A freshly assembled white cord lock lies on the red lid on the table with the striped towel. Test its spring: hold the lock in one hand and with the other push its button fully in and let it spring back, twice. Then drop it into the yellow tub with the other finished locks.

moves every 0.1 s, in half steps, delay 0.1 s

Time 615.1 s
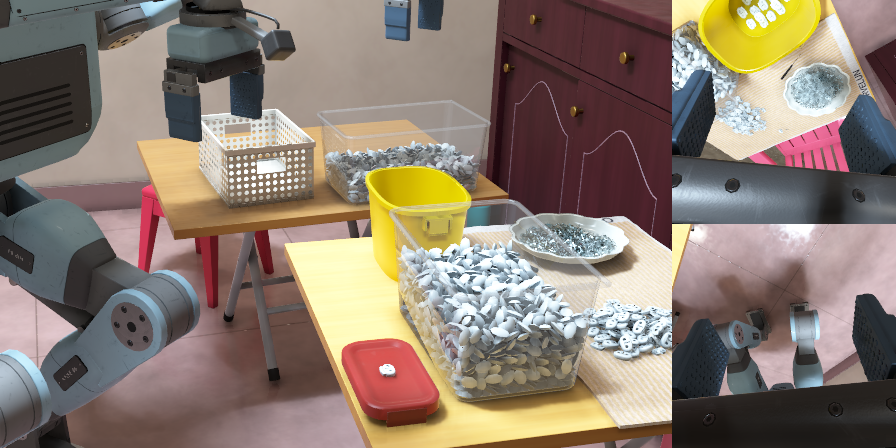C523 R468578503500600500446500416094e373546475 L531576627500600500554500584094e492543718

hold
R501508512499494493500 L495510482501496498500
R500520531498486481500 L490528453499490497500
R500530545499480475500 L484542428498486495500
R500532549498478472484 L482550413499482493497e517496437
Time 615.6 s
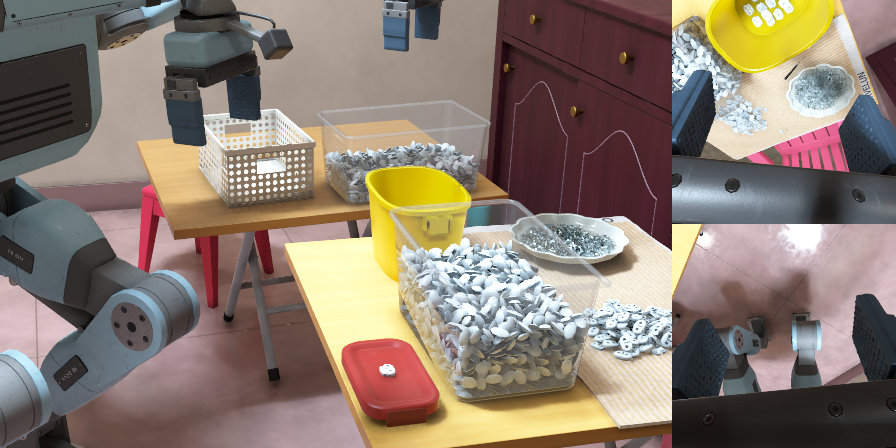C523 R468581508509600499452504412094e371547474 L529580620501600500549500587094e494543715

R500532554496478471500 L481554408499480493500e517496428
R500532554499478470485 L481554408497480492496e515496425
R500532554499478470500 L481554411497480492500
R499530553497478470484 L480554410499480493495
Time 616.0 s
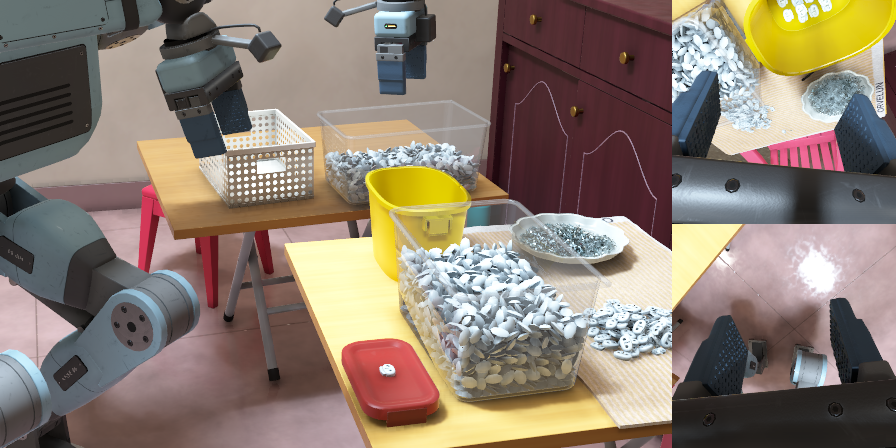C523 R468588520531595501470511405063e367552470 L525592600507600500536498593087e497543699

R500530554497476470500 L481554408497478492500
R500530554499476470484 L481554408497478492495e504506411
R500532554498478472500 L481554408497480492500e499506406
R499530553498478472485 L481552408497480492496
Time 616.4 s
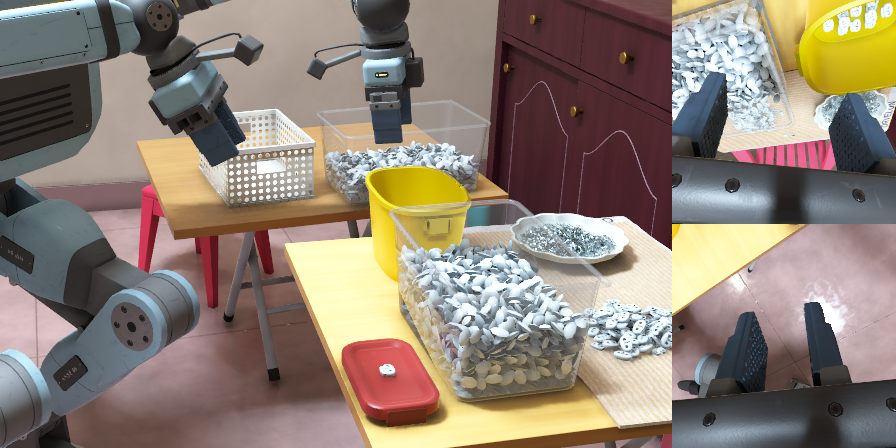C523 R468595532551585507490513401031e365558468 L521604579513599500520497598077e500544680

R500530555499476470500 L481554411497480492500
R500530555497476470484 L482554409497480492495
R498530555497478470500e504530497 L481554408500480491500e480522399
R497530556499478470500 L480554410500480491500e475524396
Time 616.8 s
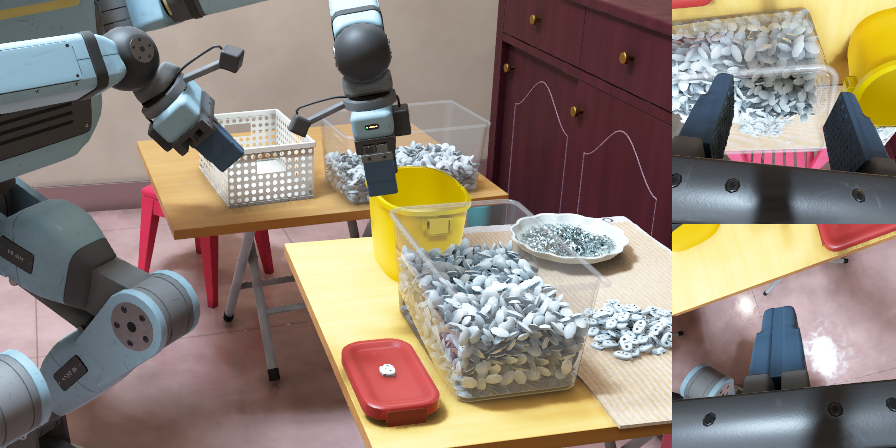C523 R468602544568572515511511401000e365565466 L516616559519598502504498600068e498549659

R497528556499476470500 L481552411497478492500e472532399
R498530555496476471500 L481554411497478492500e465538403
R497528552498478472500 L483558412497480492500e461546403
R497526552498480472500 L484560414497482492497e455552405
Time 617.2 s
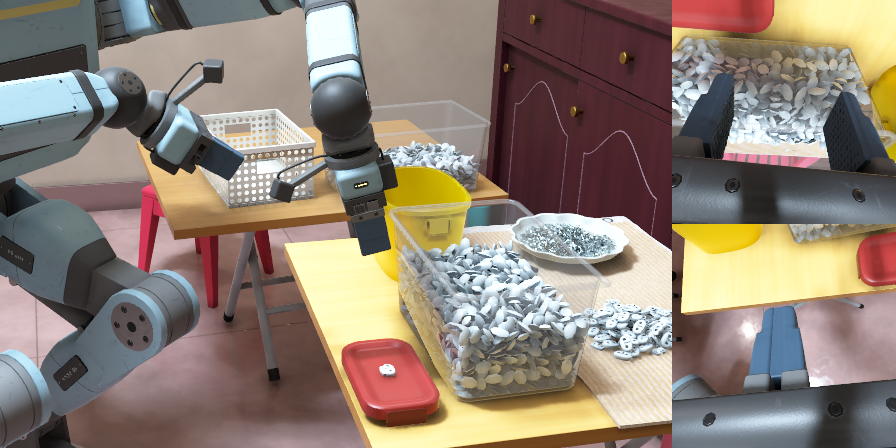C523 R467608557578556527530505405000e367574466 L512629539524597505487498599068e492556636

R498518535498486481500 L487568418498486495497e450562411
R499508515499494493500 L489574423e447572414
L492576443499498497500
L499574466
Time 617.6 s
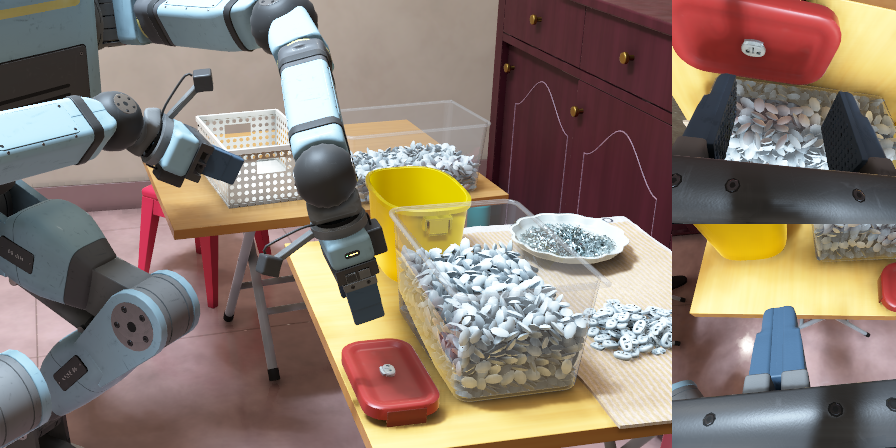C523 R467611563582547533538500408000e369583467 L509644521526596506479500598065e481570615

L505554485
L504522495
L503502499
hold
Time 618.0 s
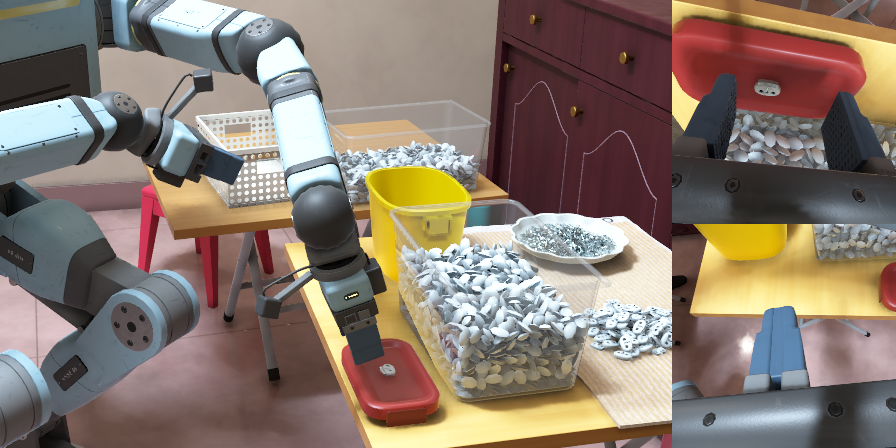C523 R466611563581547533538500407000e369583467 L509653518527596506479500598065e476580609

hold
hold
L520508501500500500490
L540518500500500500480
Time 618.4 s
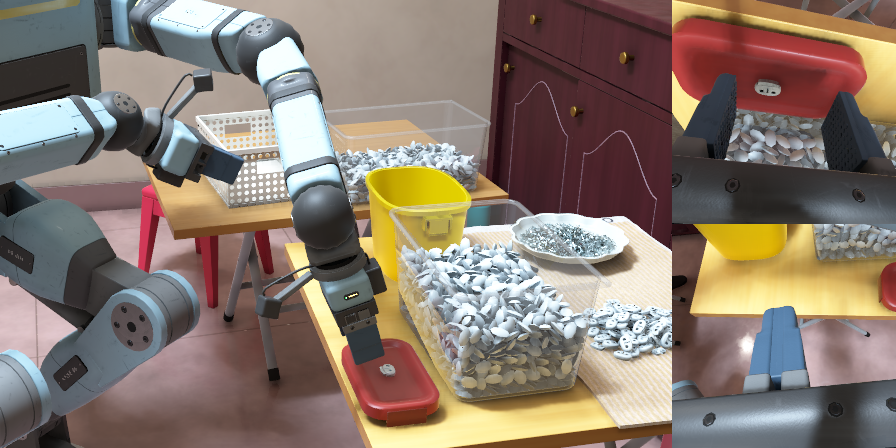C523 R466611563581547533538500407000e369583467 L510653518527596506479500598065e476580609

L543524499500502500500
L537522498500502500488
L528520498
L519520498
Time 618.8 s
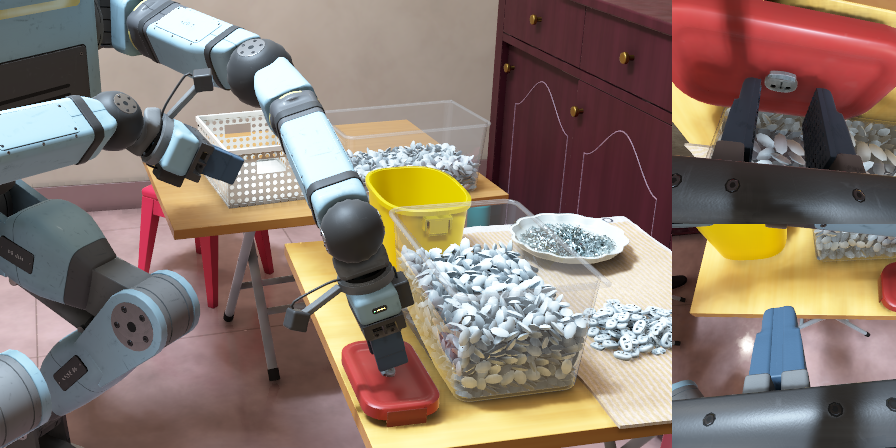C523 R467611563581547533538500407000e369583467 L518658518527596506479500598034e472587606

L513516500
L507512499
L504506500
L500504500500500500497
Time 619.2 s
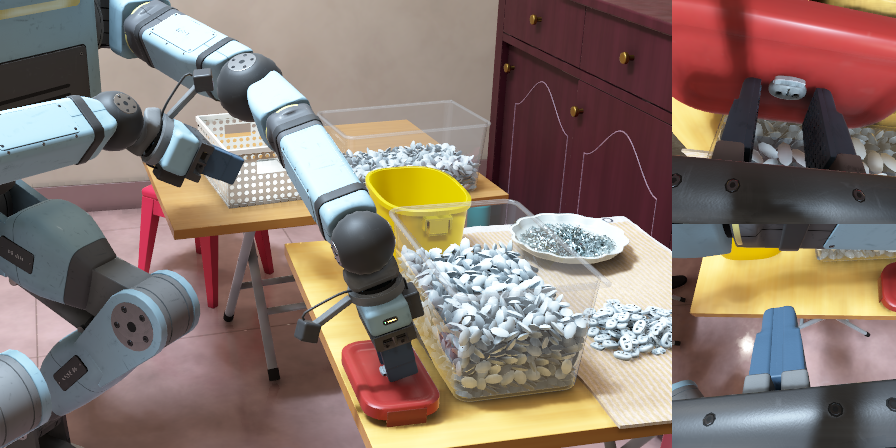C523 R467611563581547533538500407000e369583467 L521662518527596506480500598034e469592603

hold
L500500500500500500478
hold
hold
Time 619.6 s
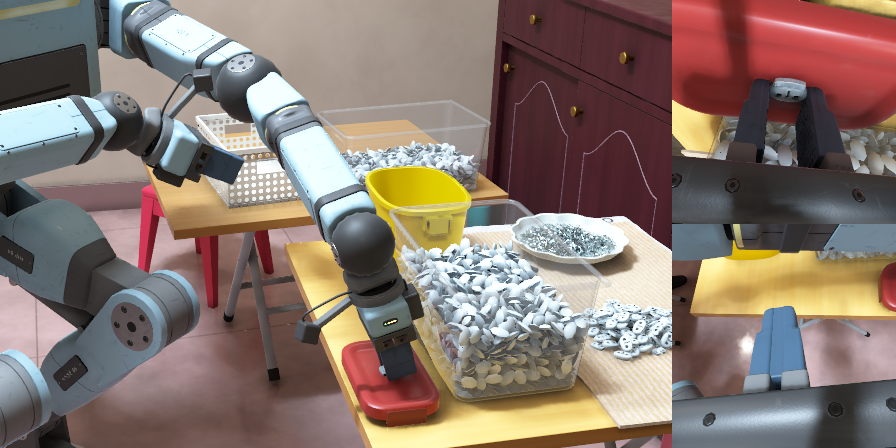C523 R467611563581547533538500407000e369583467 L521662518527596506480500598024e468592603

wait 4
L494478499
L486452502e530450521
L479432516498498504500e550426538
Re500502500 L475426532498498508500e560418559
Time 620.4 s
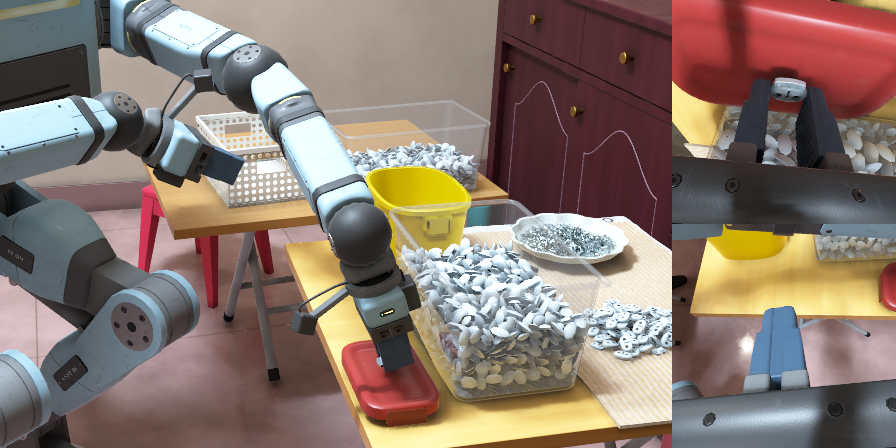C523 R467611563581547533538500408000e369583467 L520657518527596505480500598023e472587605

L476430553496496518500
L475440568494492526500
L480454582492492530500
R504502500 L483464590491492531500e563472611
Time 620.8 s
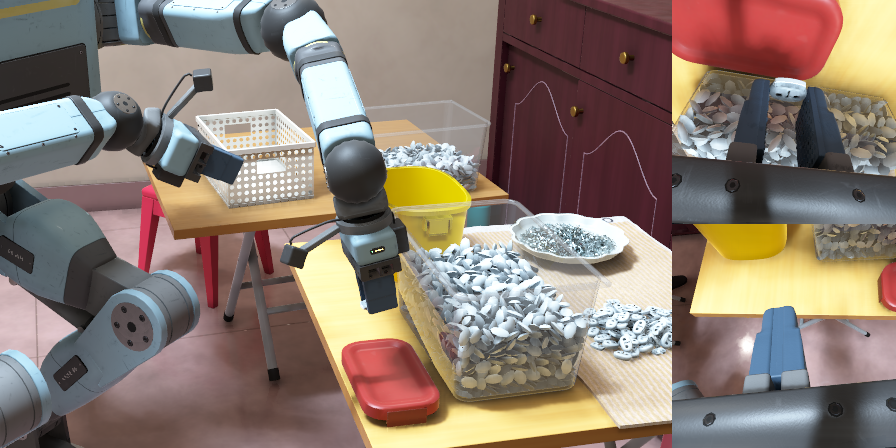C523 R466611563581547533538500408000e369584467 L514642528516599503476501597023e486571622

R520508505 L484468592491492531500e554476613
R541514511 L484472592492492530500
R559520516 L486472591492492530500
R567524517 L486472591491492531500
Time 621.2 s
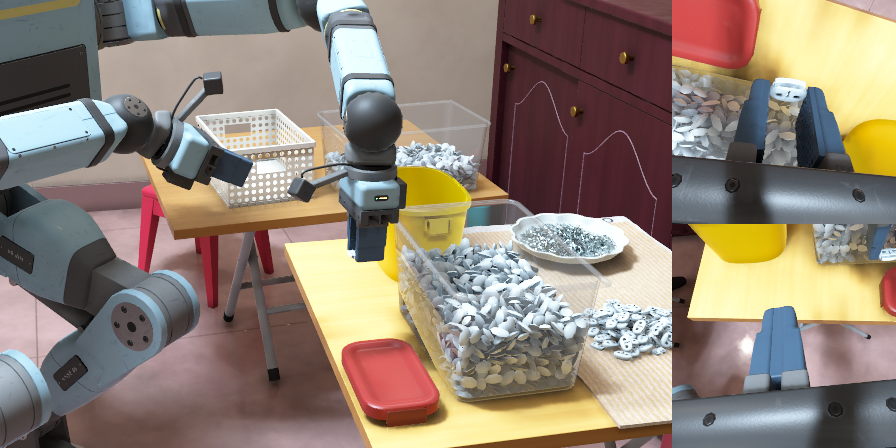C523 R471613564581547533538500408000e373585469 L510634548494600496470502595023e498566647

R570524521 L486472591491492531500e525504608
R567522522 L485472589492492530500
R559520520 L489476577495494524500
R551516518 L491482558496496518500
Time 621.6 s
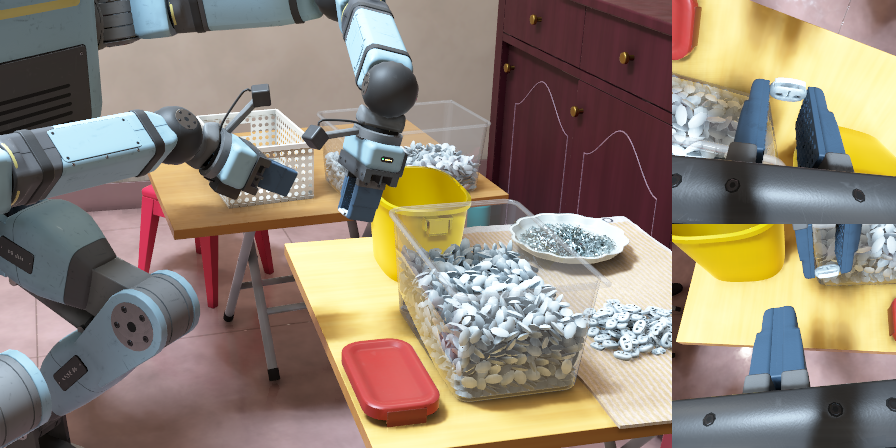C523 R486618569581547534538500408000e384588477 L507628568473596488464501593023e504566671

R539512515501500498500 L496490531
R528508511
R513504504 L500500500
R504500502
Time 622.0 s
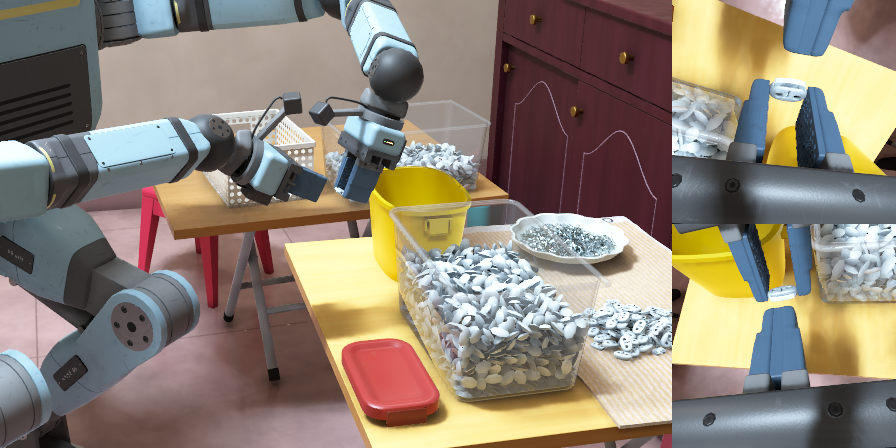C523 R496621572582547534538500408000e391590482 L506625576466593486462500592023e505568680

hold
L500500500
hold
hold
R507506504
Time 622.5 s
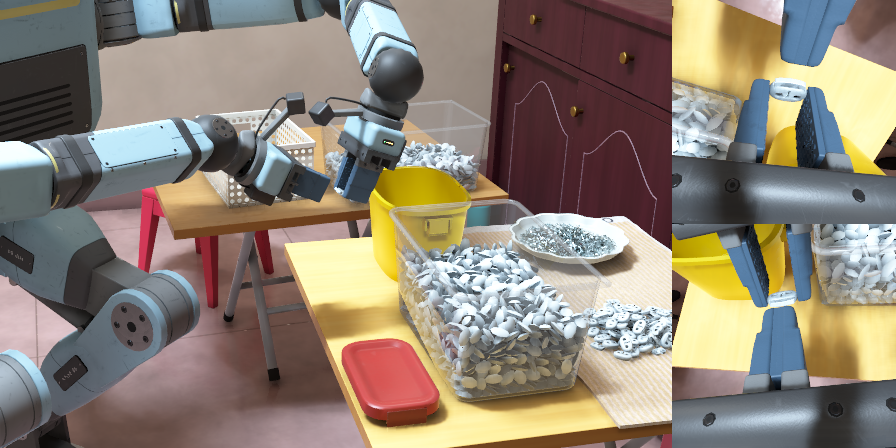C523 R496621572582547534538500408000e392590483 L506625576466593486462500592023e505568680

R516514508
R518516509
R515514505
R513510504
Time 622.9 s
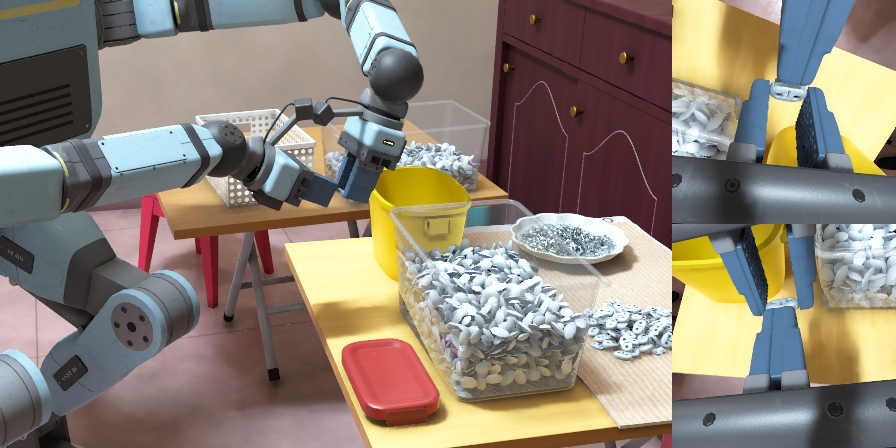C523 R499624574582547534538500408000e393591485 L506625576466593486462500592023e505568680

R509508504
R507506504
R507506504 L496498498499500502500
hold
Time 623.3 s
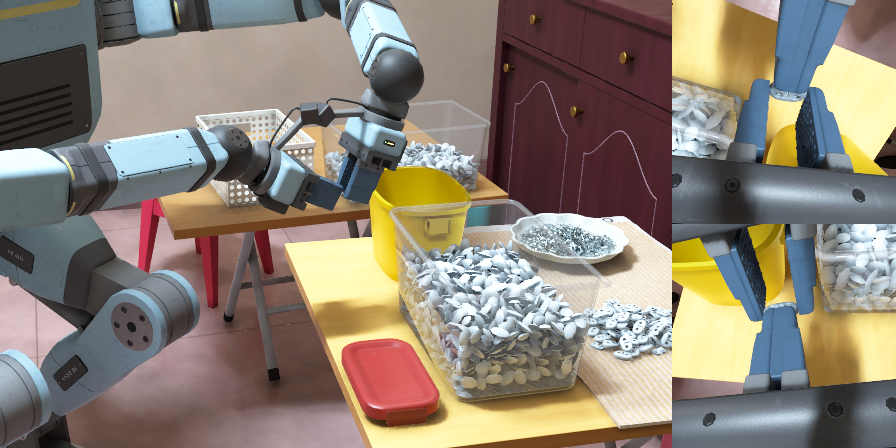C523 R501625574582547534538500408000e395592486 L506625577466593486462500592023e505568681

hold
L495496496
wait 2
R498498499
R493494496
R488490497
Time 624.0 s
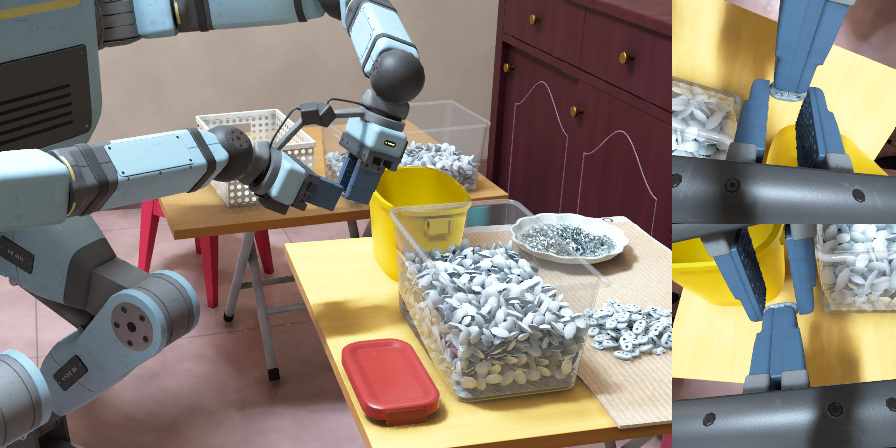C523 R501625574582547534538500408000e395592486 L506625576466593486462500592023e505568681

R487490496
hold
hold
R507506504
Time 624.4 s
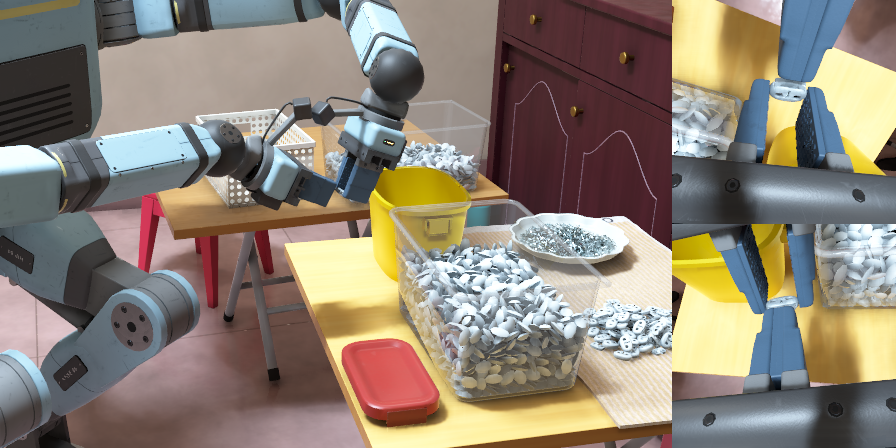C523 R498623573582547534538500408000e393591484 L506625576465593485462500592023e505568680

R515512505
R517514506
R513510506
hold
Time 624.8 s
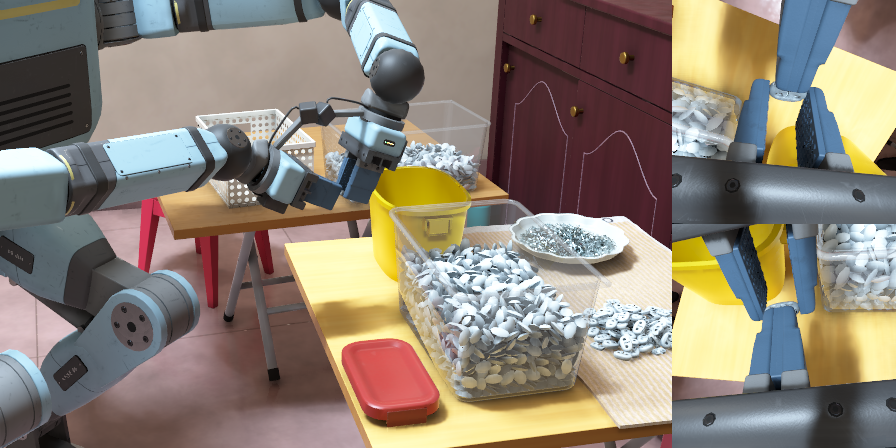C523 R501625574582547534538500408000e395592486 L506625576466593486462500592023e505568680

R506506501
hold
hold
R498498499
R491492496
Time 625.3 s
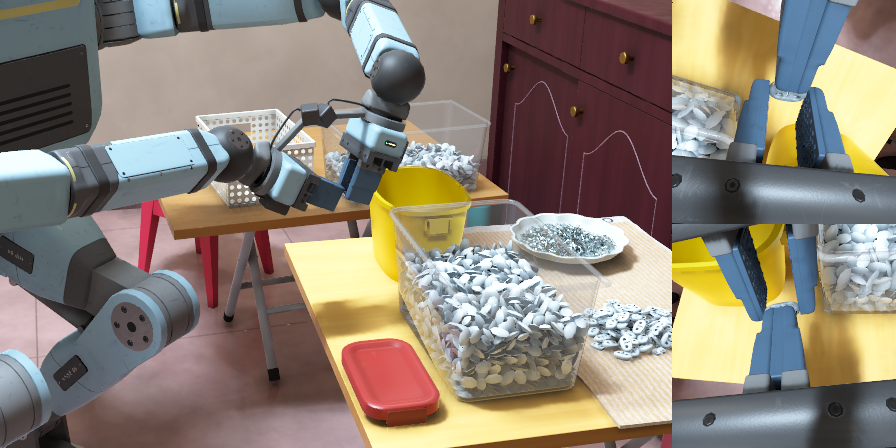C523 R501625574582546534538500408000e395593486 L506626577466593486462500592023e505568681

R486488493
R482486491499500502510
R463484484500500500507
R442482478500500500540e455486460 L503500504501500498500
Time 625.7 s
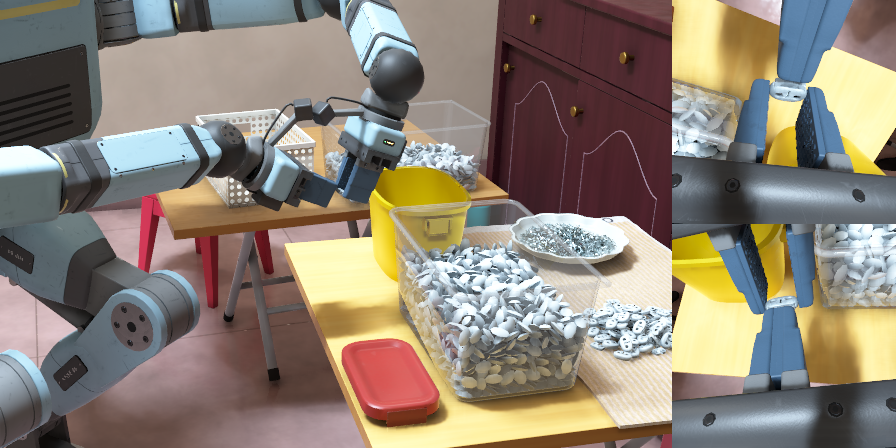C523 R498623573582547534538500408000e393591484 L506625576465593486462500592023e505568680

R428480469500500500540e446480456 L517502524504500493500
R424480469500500500540e440484455 L534504548506500487500
R433482474500500500540e443492461 L550504567506500483500
R448486479500500500540 L559506580509500478500
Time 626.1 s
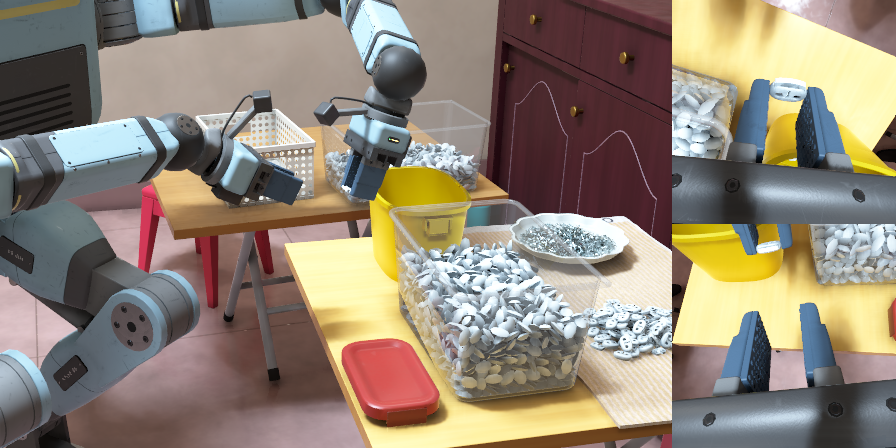C523 R483619567582547534538500408036e382588475 L509626582470595488462500592023e505566684

R470492488500500500540 L563506584510500476500e492478556
L563508584511500477500
L561508584511500477500
L560512583509500478500
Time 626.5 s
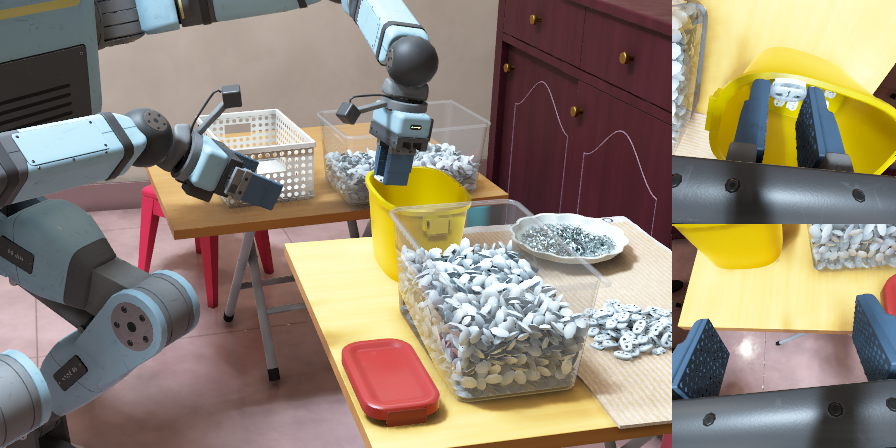C523 R476616564582547533538500407094e375587471 L523627600487599495462500592023e503563697

L552514572506500483500e490496548
L542516556504500491500e492500534
L523512529e497502516
hold
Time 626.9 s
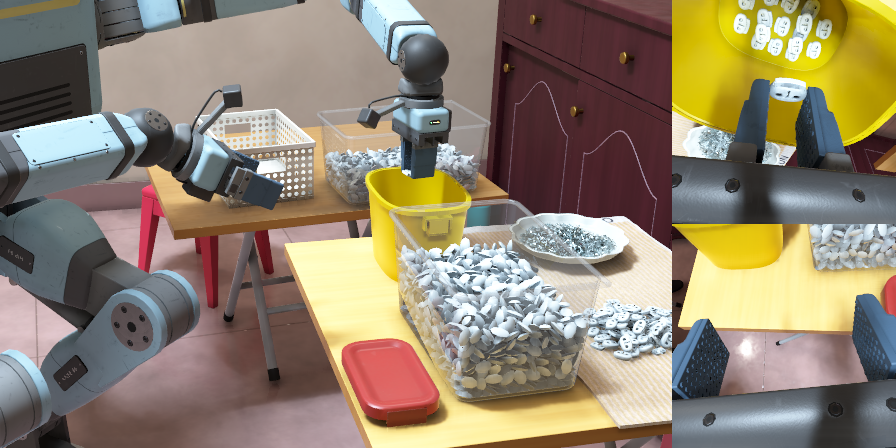C523 R476616564582547534538500408094e375587471 L534630615500600499462500593023e501563708

L500498500
hold
L500504500
L501522498
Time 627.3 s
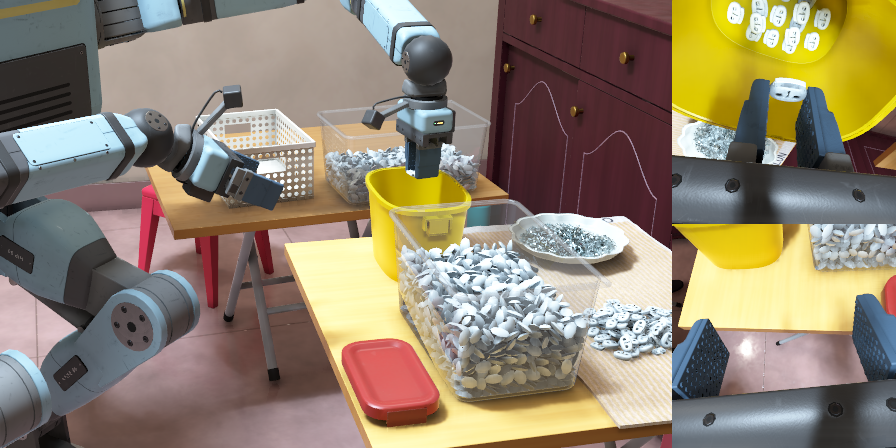C523 R476617564582547534538500408094e375587471 L535630617500600500462500593023e501563708

L502542496
L502554496
L503554495
L500546496
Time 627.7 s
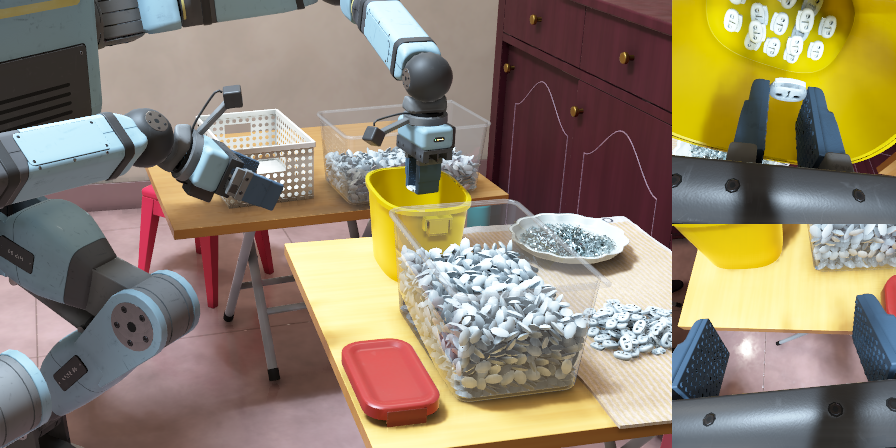C523 R476617564582547534538500408094e375587471 L536638616500600500462500593023e502566707

L501534498501500498519
L500518500
Le500492496
hold
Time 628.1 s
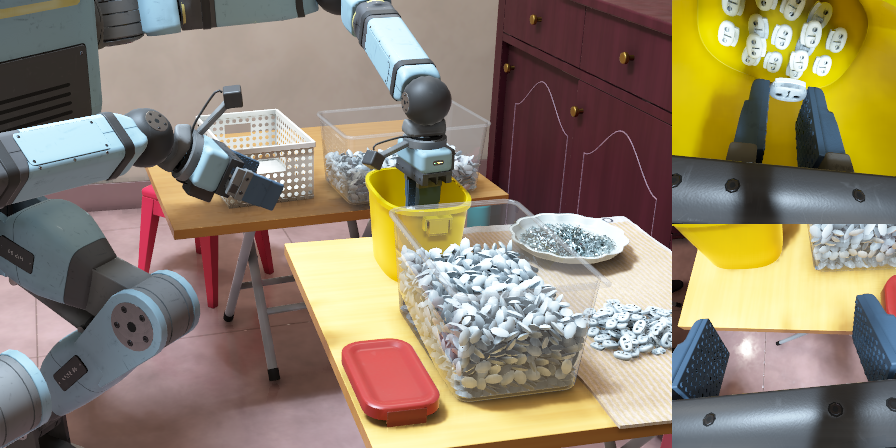C523 R476617564582547534538500408094e375587471 L536646616500600500462500593032e502570705

L501498498
hold
hold
hold
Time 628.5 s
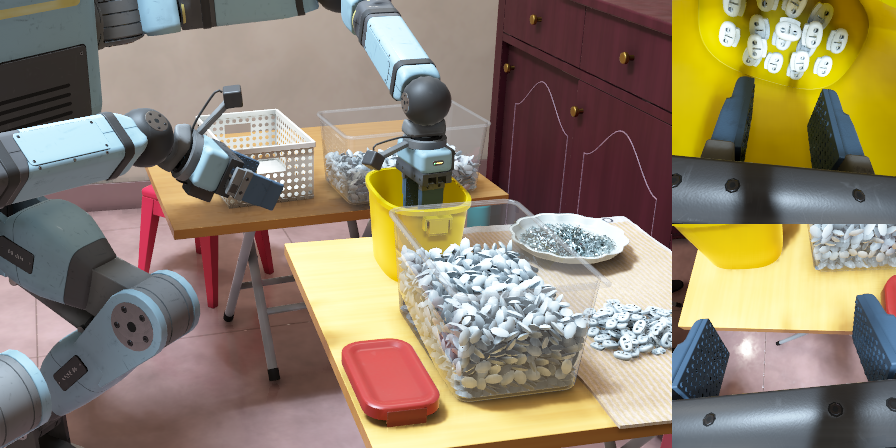C523 R476617564582547534538500408094e375587471 L536646615500600500462500593042e502568704

L500472500
L500442500500500500517
L500422500
L500414500500500500540
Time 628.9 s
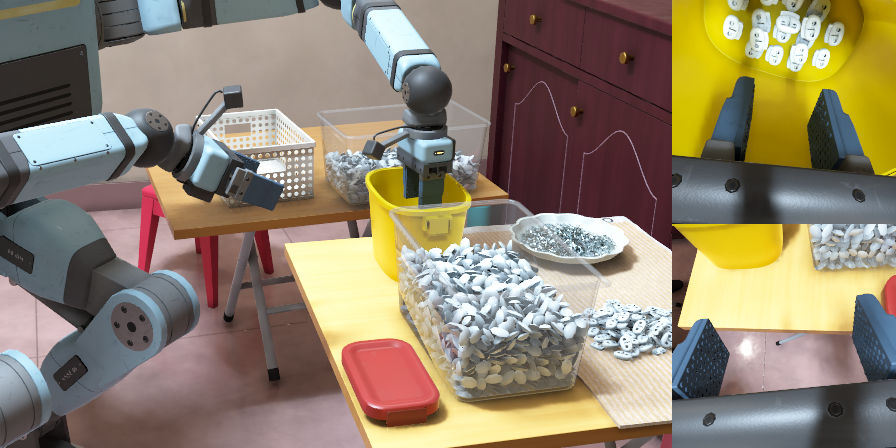C523 R476617564582547534538500408094e375587471 L536640615500600500462500593042e502566705

L500418500499500502539e492468512
L500430500e493466505
L500458500e496482505
Le499498502
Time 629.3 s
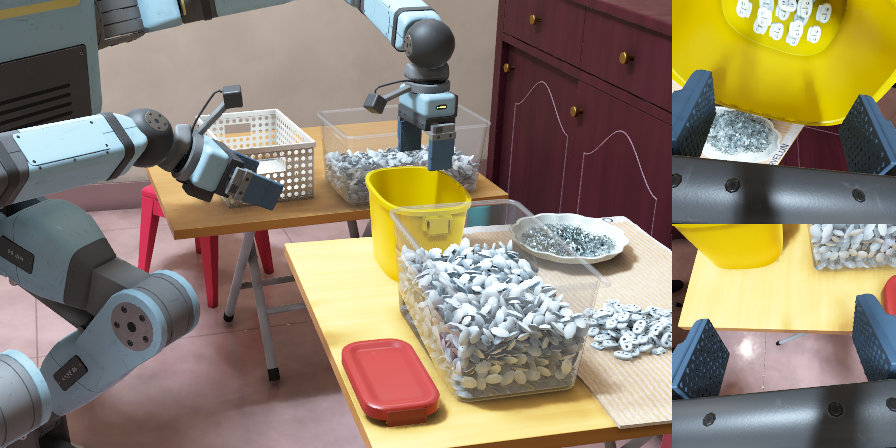C523 R476617564582547534538500408094e375587471 L536622616500600500462500593094e500559708

hold
hold
hold
hold
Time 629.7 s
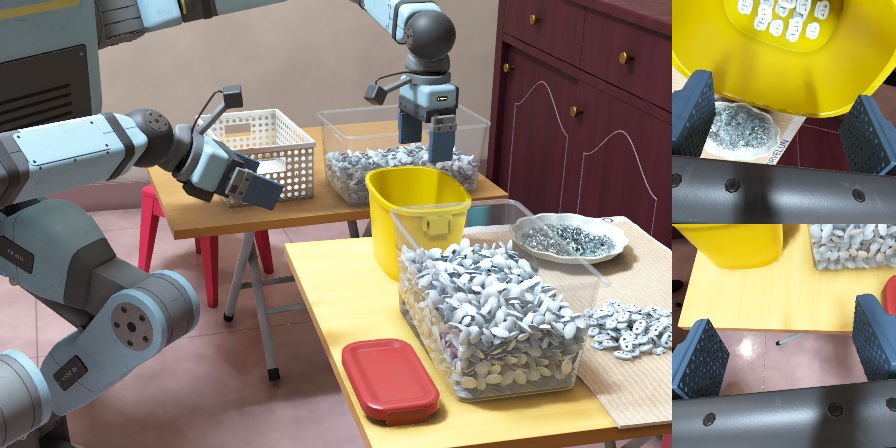C523 R476617564582547534538500408094e375587471 L536620615500600500462500593094e500559708

hold
hold
hold
hold
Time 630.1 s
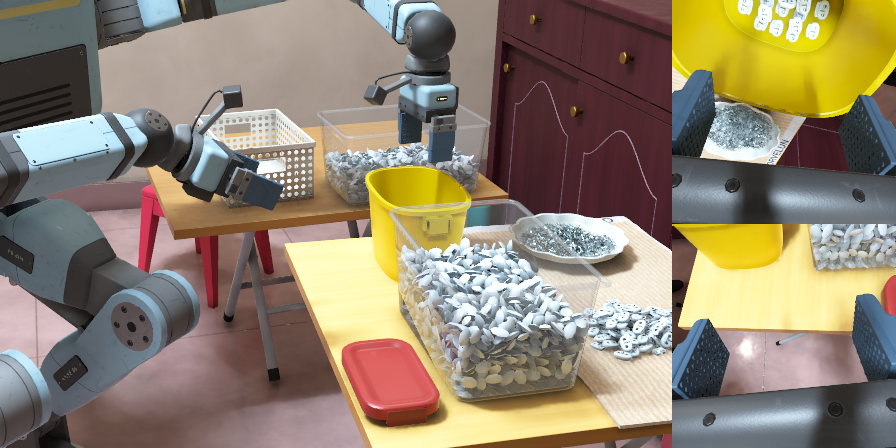C523 R476617564582547534538500408094e375587471 L536621615500600500462500593094e500559708

hold
hold
hold
hold
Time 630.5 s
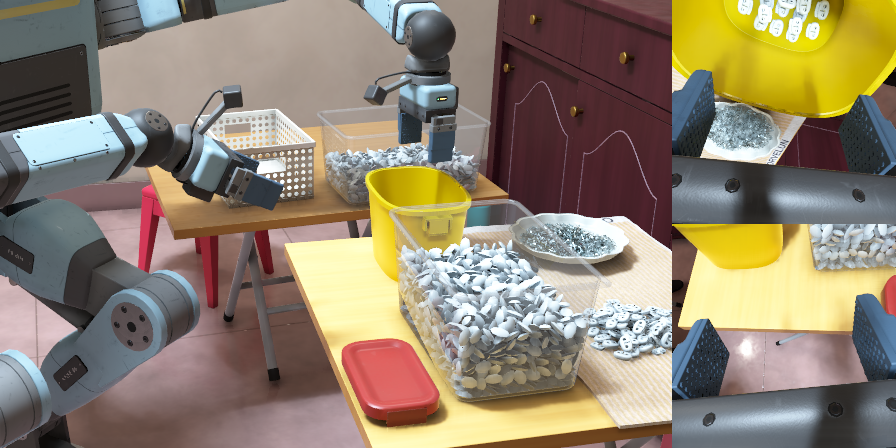C523 R476617564582547534538500408094e375587471 L536621615500600500462500593094e500559708

done
